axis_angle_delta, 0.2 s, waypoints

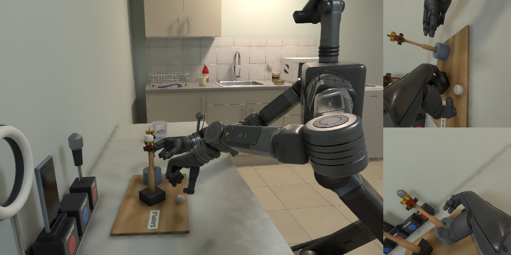R 556 250 95, 16 96 -21, 99 -16 0, 42, tips 15 18 124, 24 75 125, 6 75 125, -10 40 67, -22 39 60. L 429 396 45, 22 36 -91, -87 49 -2, 23, tips 17 -20 106, 17 -73 108, 6 -44 74, -10 -40 66, -22 -39 59. Base. Camera 146 1078 453, 32 -91 -27, -95 -33 -1

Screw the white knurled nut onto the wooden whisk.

right position: 0.0 0.0 0.0; gripper: 4.2; thumb: 0.0 0.0 0.0; index: 0.0 -0.1 0.0; middle: 0.0 0.0 0.0; ring: 0.0 0.0 0.0; little: 0.0 0.0 0.0
left position: 0.0 0.0 -1.6; gripper: 2.3; thumb: 0.0 0.0 0.0; index: 0.0 0.0 0.0; middle: 0.0 0.0 -0.1; ring: 0.0 0.0 0.0; little: 0.0 -0.1 0.1
